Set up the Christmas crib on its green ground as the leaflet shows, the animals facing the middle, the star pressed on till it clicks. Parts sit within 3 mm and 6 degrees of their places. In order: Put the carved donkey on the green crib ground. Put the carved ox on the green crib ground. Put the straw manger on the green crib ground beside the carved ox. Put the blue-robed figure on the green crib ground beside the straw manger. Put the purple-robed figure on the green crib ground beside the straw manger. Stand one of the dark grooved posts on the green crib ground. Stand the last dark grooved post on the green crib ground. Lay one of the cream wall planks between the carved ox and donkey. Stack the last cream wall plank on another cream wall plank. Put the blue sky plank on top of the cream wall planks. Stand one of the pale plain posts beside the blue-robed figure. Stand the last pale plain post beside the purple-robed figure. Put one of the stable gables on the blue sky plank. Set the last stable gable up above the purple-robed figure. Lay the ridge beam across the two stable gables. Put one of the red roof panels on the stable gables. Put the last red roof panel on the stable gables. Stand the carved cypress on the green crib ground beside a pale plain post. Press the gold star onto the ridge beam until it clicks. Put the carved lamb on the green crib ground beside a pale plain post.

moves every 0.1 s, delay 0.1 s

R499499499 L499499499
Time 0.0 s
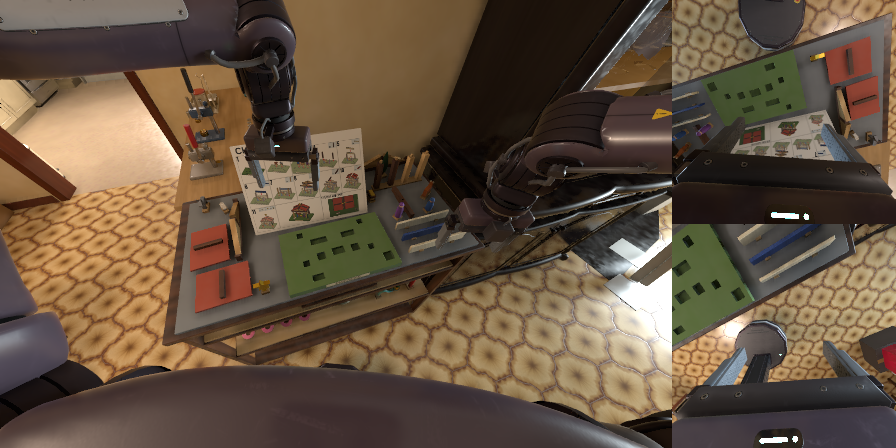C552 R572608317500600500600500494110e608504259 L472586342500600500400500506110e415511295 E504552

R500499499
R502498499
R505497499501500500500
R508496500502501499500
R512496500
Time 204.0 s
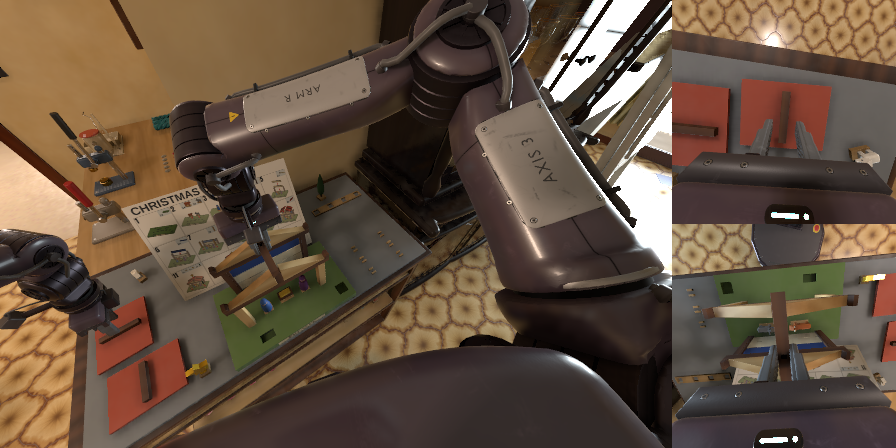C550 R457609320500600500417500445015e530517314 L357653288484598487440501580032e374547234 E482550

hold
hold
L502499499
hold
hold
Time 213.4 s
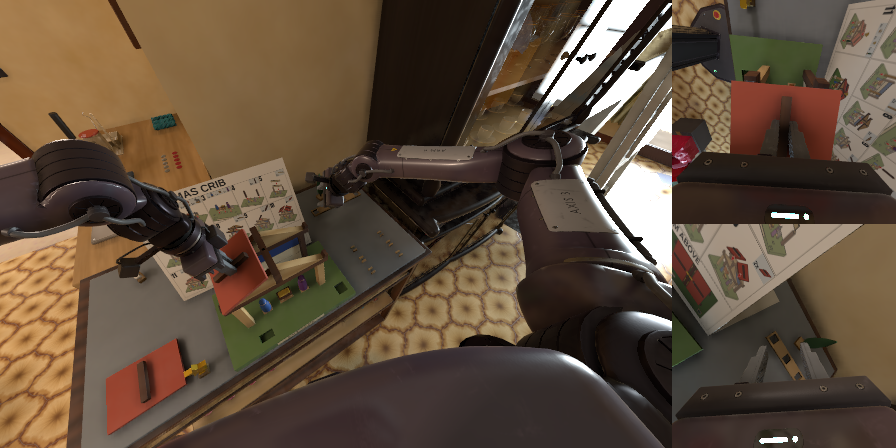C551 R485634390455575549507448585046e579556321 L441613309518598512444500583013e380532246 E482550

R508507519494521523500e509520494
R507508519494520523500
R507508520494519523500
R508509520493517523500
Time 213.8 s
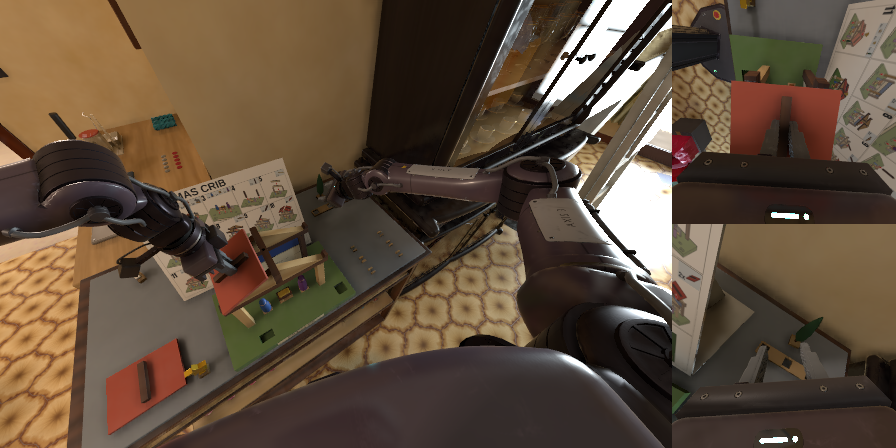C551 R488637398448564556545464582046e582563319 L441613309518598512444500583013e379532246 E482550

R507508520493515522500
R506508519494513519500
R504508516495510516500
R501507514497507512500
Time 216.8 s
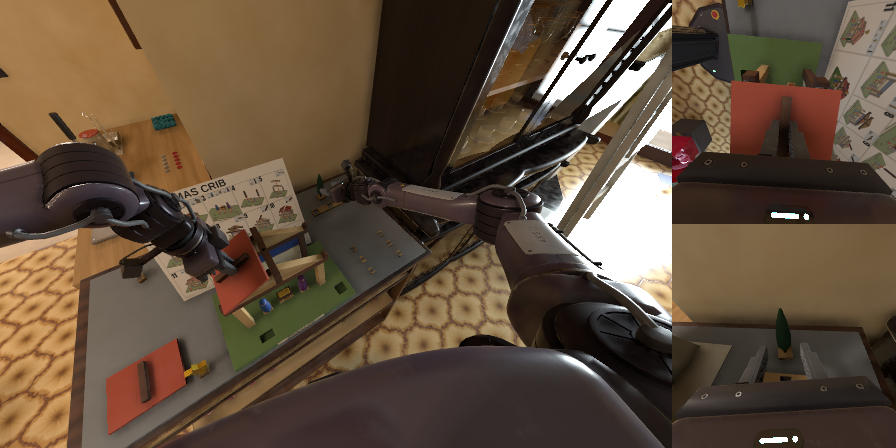C551 R489644413442550564574500568046e577577317 L441614310518598512445499584013e380532247 E482550

L502503499
L502503500
L501503500
L501503500
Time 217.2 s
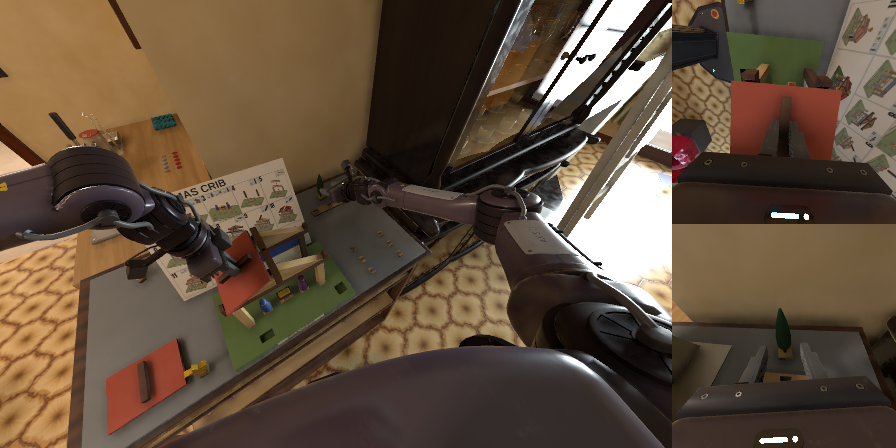C551 R489644413442550564574500568046e577577317 L442615310518598512445500584013e380533248 E482550

hold
L501500499
hold
hold
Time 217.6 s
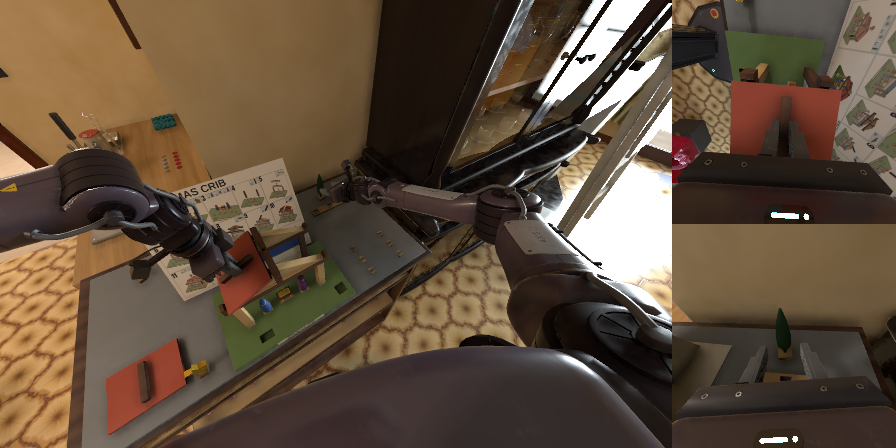C551 R489644413442550564574500568046e577577317 L442616310518598512445500584013e380533249 E482550

L500500498
L499501498500500500514
L499501498500500500509
hold
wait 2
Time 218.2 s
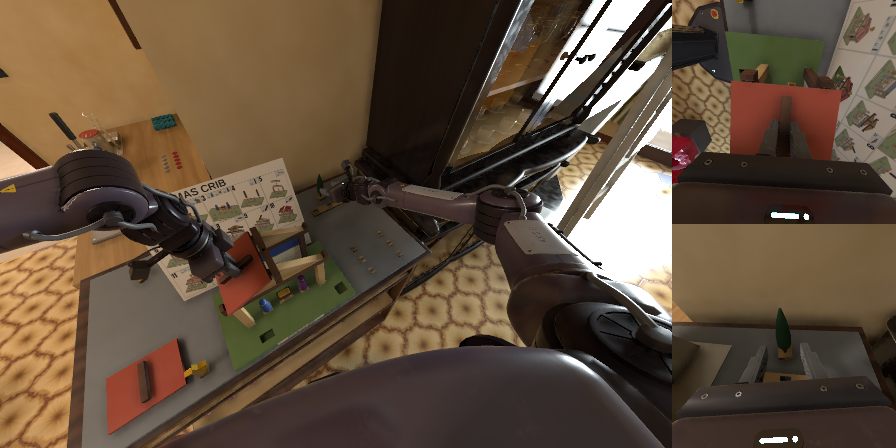C551 R489644413442550564574500568046e577577317 L442616310518598512445500584022e380533248 E482550

hold
L500499499
L499492498
L497485496e500492496
L493486493501502501500
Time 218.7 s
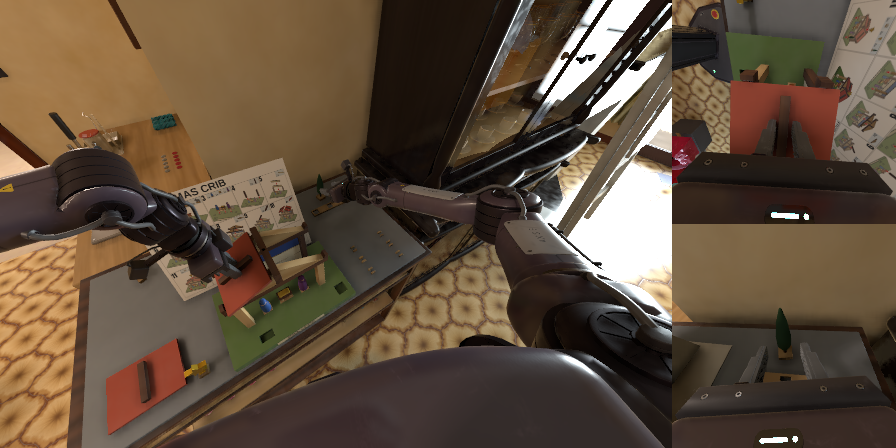C551 R489644412442550564574500568046e577577317 L442614310518598512445500584022e380532247 E482550

L488492490500505501510
L480502484500510501500
L472512477500515502500
L464517472499521503500
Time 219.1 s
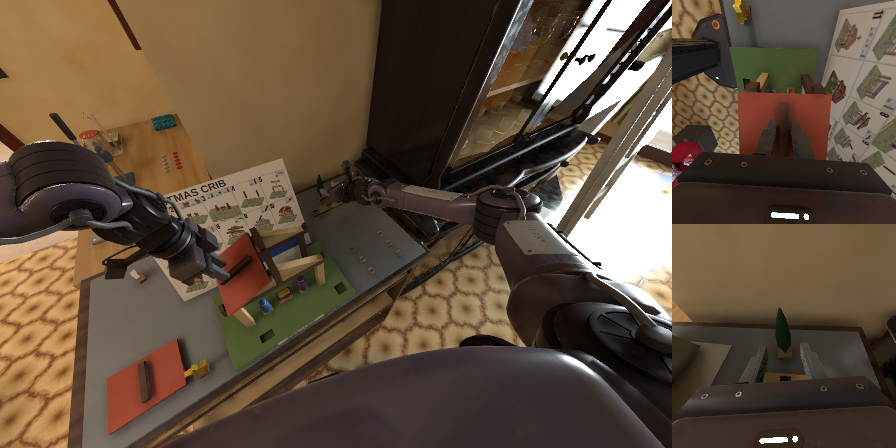C551 R489645413442550564574500568046e577577317 L434613304518598510455499589032e376534238 E482550

L460519468499527503500
L461519468500530503500e492508470
L463519469499531502500
L464518472499531502500
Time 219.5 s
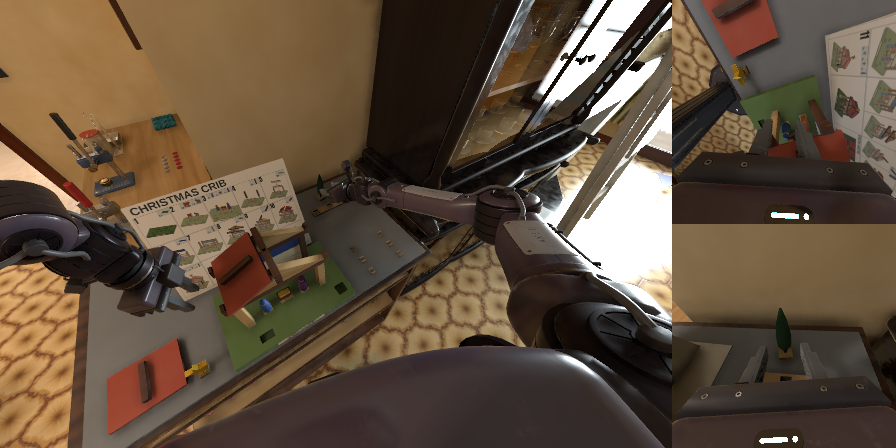C550 R489644413442550564574500568046e577577317 L418622291516599502495498600032e372538224 E482550

L465519473499530501500
L466521473499531500500
L465523474498531500500
L465527476498530500500
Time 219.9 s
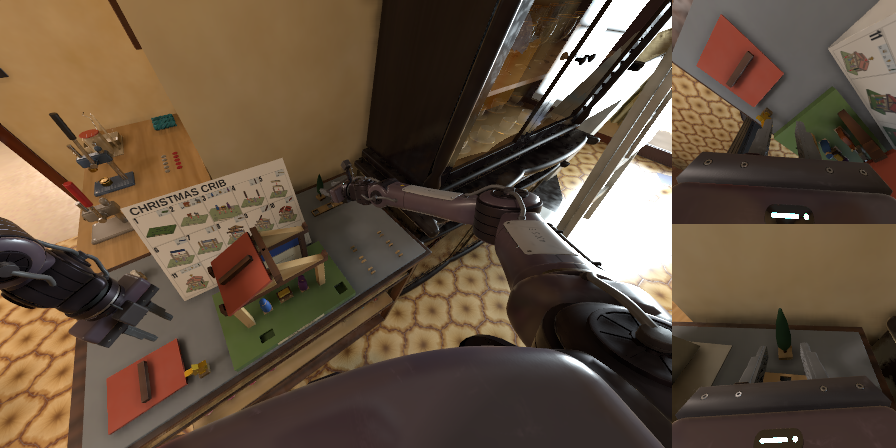C550 R489644413442550564574500568046e577577317 L404630280515599494536500593032e371543216 E482550

L467530478499528499500
L471530481499524498500
L475528484499520498500
L481525488499515499500
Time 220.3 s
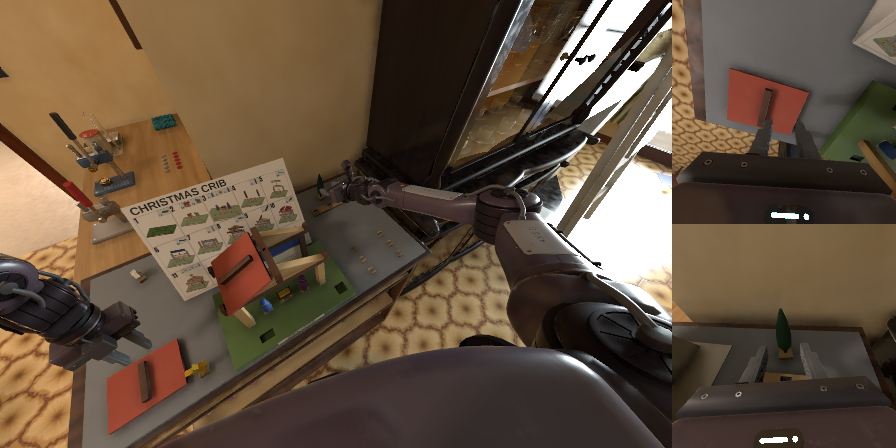C550 R489644413442550564574500568046e577577317 L388645270514598485573500568032e371547213 E482550

L488521491500510500500
L495515494500505500500
L499510496500502500500
L501504498
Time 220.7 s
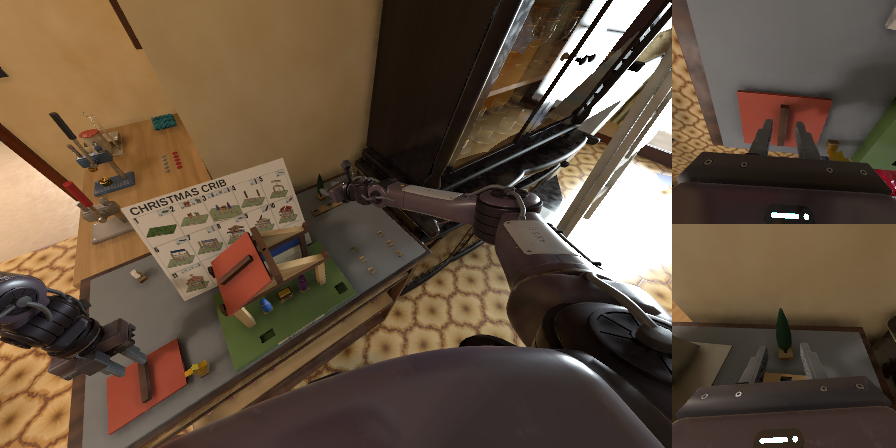C550 R489644413442550564574500568046e577577317 L383653266513598482582500558032e371549215 E482550

hold
hold
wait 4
L502499500
hold
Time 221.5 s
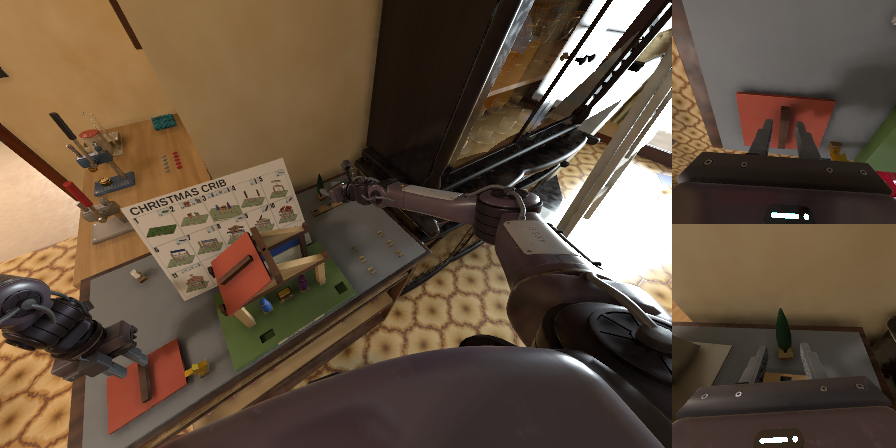C550 R489644413442550564574500568046e577577317 L383654266512598483582500558032e371549215 E482550

hold
hold
L503508497
L504516495e499508506
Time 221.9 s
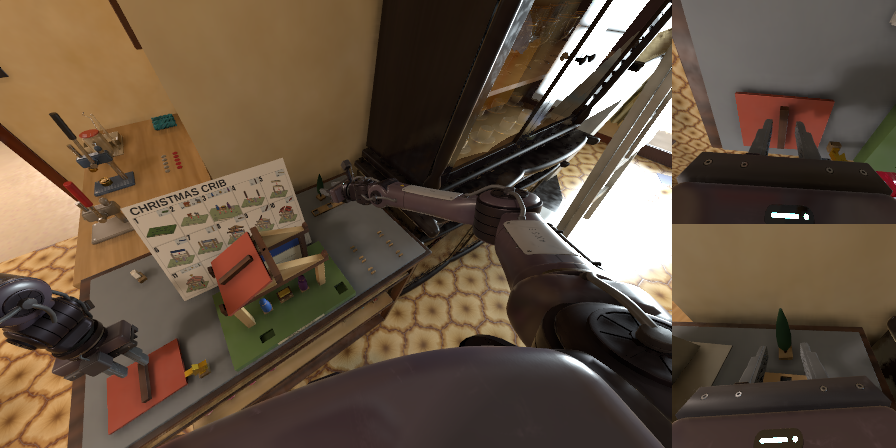C550 R489644413442550564574500568046e577577317 L383656266512598483582500557032e371549215 E482550

L504516495e500510505
L503512497
L502505498
hold
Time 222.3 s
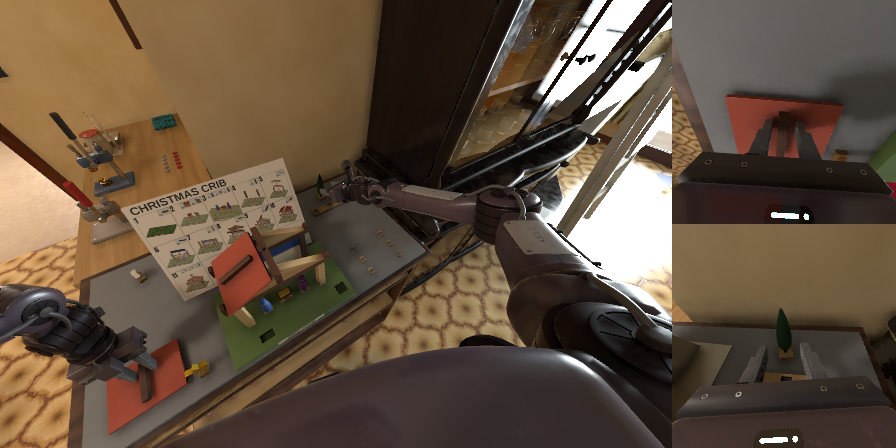C550 R489644413442550564574500568046e577577317 L384661265512598482582500557032e371552216 E482550

L501499499
L501499499500499500468
hold
L501499500500500500500
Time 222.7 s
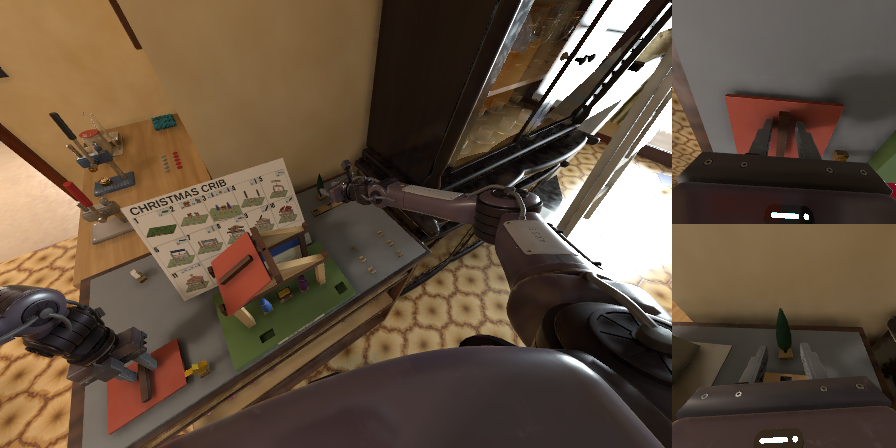C550 R489644413442550564574500568046e577577317 L384661265513598482581500558032e371552216 E482550

hold
L501499499
hold
hold
